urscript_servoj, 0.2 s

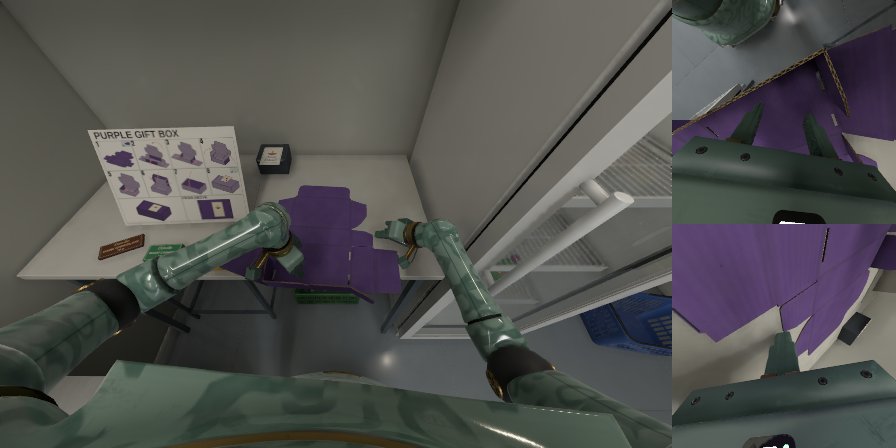R joints 22 10 -18 79 65 -68 28, 540 -94 884, 44 59 -68, -13 79 60, 0. L joints 35 34 -55 108 81 -113 53, 391 152 908, 7 -7 -99, 65 76 -1, 56. Torso joints 436. Base. Head 5 52. Camera 112 6 1466, 62 6 -78, 9 -100 0
servoj([0.3871, 0.1721, -0.3169, 1.3754, 1.1364, -1.1842, 0.4822]) # right
rq_move(255) # right
servoj([0.6101, 0.5871, -0.9563, 1.8929, 1.4191, -1.9790, 0.9213]) # left
rq_move(124) # left
set_torso([0.436])
set_base([0.000, 0.000, 0.0000])
set_head([0.0893, 0.9008])

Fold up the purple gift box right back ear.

servoj([0.3853, 0.1727, -0.3101, 1.3529, 1.1543, -1.1465, 0.4279]) # right
servoj([0.5542, 0.5684, -0.9594, 1.8244, 1.3010, -1.8682, 0.8316]) # left
rq_move(122) # left
set_base([0.000, 0.000, 0.0004])
set_head([0.0913, 0.9011])
